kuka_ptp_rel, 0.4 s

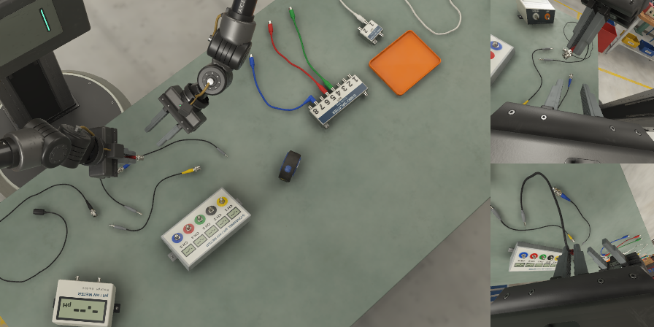R joints 118 5 -121 115 -25 -5 -36, 460 78 148, 16 53 -83, -83 52 18, 8. L joints -62 130 31 123 2 20 82, 440 164 131, 1 -83 -56, -98 -12 16, 34. Torso joints 715. Camera 1001 -91 1748, -22 23 -95, 57 82 6

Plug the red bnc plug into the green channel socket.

R: PTP_REL {A1 -2.74, A2 -0.57, A3 0.54, A4 -6.79, A5 -0.22, A6 3.27, A7 12.50}
R: GRIP(0.0)
L: PTP_REL {A1 0.01, A2 -0.05, A3 -0.02, A4 -0.01, A5 -0.01, A6 0.05, A7 -0.03}
